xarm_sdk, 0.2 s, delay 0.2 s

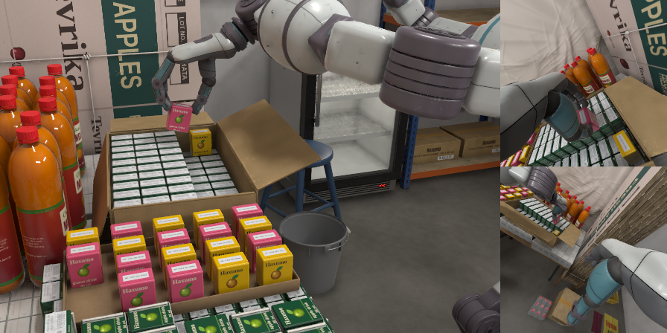R 452 -560 427, 0 0 -100, 100 0 0, 119, tips 21 -14 152, 30 130 154, 6 130 155. L 852 -308 287, 27 0 -96, -96 1 -27, 42, tips 20 -24 153, 34 -86 155, 9 -86 155. Base. Camera 992 775 622, -24 -88 -41, -96 26 0
right.set_servo_cartesian([451.6, -559.5, 427.0, -180.0, 0.0, 90.0])
right.set_gripper_position(850)
right.move_thumb(21.3, -13.6, 151.9)
right.move_index(29.9, 129.6, 153.6)
right.move_middle(5.8, 130.3, 154.5)
left.set_servo_cartesian([852.0, -307.7, 286.6, -164.1, -0.1, -90.6])
left.set_gripper_position(300)
left.move_thumb(20.1, -23.8, 153.4)
left.move_index(33.6, -86.2, 154.8)
left.move_middle(9.0, -86.1, 154.7)
base.move(0.0, 0.0, 0.0)

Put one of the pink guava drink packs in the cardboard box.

right.set_servo_cartesian([451.5, -559.3, 427.1, -180.0, 0.0, 90.0])
right.move_thumb(21.2, -13.5, 151.9)
left.set_servo_cartesian([842.2, -352.2, 280.6, -162.5, -0.3, -90.9])
left.set_gripper_position(194)
left.move_thumb(20.2, -33.7, 152.2)
left.move_index(32.8, -82.1, 153.3)
left.move_middle(8.4, -80.4, 152.6)
base.move(-0.1, 0.0, 0.0)
